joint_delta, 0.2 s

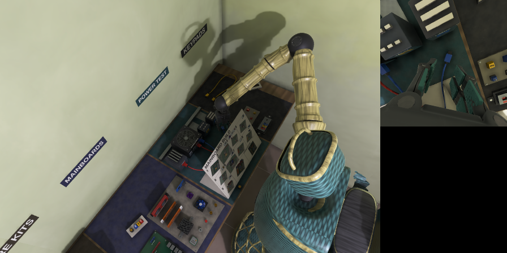R joints 136 60 16 123 -87 -53 94, 563 -406 79, -1 0 -100, -73 -68 0, 42. Torso joints 731. Base. Camera 171 387 1513, 34 -41 -85, -87 -48 -11

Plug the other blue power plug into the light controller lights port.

R503501494501496499505500 B500500500
